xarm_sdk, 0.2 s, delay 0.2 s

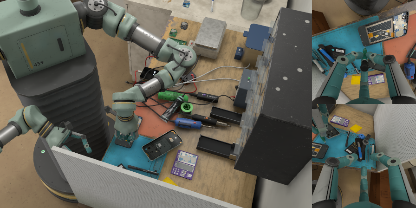R 411 -30 141, 71 50 -50, 49 -86 -15, 36, tips 0 -26 146, 23 13 147, -22 12 146. L 390 159 99, 0 0 -100, -83 56 0, 6, tips 0 14 146, 9 -5 147, -8 -3 146. Base. Camera 1015 -79 1259, -50 29 -82, 48 87 1
right.set_servo_cartesian([411.1, -29.9, 141.5, -163.5, -58.4, 15.8])
right.set_gripper_position(212)
right.move_thumb(0.0, -25.9, 146.5)
right.move_index(22.8, 13.1, 146.8)
right.move_middle(-21.7, 12.5, 146.2)
left.set_servo_cartesian([390.2, 158.7, 98.8, 179.8, -0.1, -123.8])
left.set_gripper_position(37)
left.move_thumb(0.0, 13.9, 146.0)
left.move_index(9.5, -4.7, 146.6)
left.move_middle(-8.0, -3.4, 145.8)
base.move(0.0, 0.0, 0.0)

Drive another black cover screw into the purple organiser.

right.set_servo_cartesian([411.2, -29.8, 141.1, -163.5, -58.4, 15.8])
right.set_gripper_position(214)
right.move_thumb(0.0, -25.4, 146.1)
right.move_index(22.3, 13.2, 146.2)
right.move_middle(-21.9, 12.5, 146.2)
left.set_servo_cartesian([386.7, 159.1, 98.5, 180.0, 0.2, -184.7])
left.set_gripper_position(206)
left.move_thumb(0.0, -19.1, 122.0)
left.move_index(-21.3, 18.2, 117.7)
left.move_middle(20.8, 19.6, 116.9)
base.move(-0.1, 0.1, 0.0)
